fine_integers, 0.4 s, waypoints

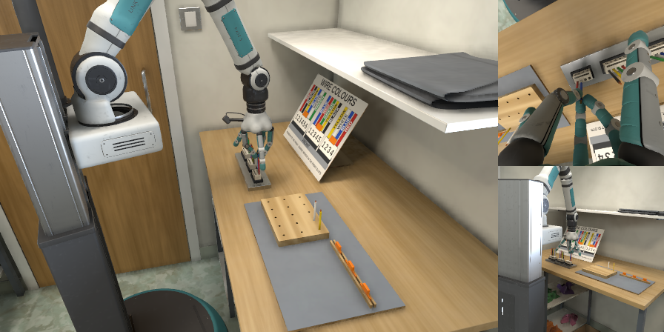R 486 6 118, 0 0 -100, 100 1 0, 5, tips 0 -9 148, 100 -33 140, 7 8 146, -7 9 149, -89 -29 145. Base. Camera 23 -912 630, 37 80 -48, 90 -44 -4
48593,575,11763,22121,22292,-67,514,0,-895,14752,10042,-3259,13966,716,819,14638,-747,924,14858,-8926,-2934,14526,0,0,0

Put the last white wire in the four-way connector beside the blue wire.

49062,-5237,15763,22124,22285,-59,2433,0,-1949,14651,10854,-3519,13291,1318,1735,14633,-1155,1531,14655,-10725,-3510,13401,45,-59,0
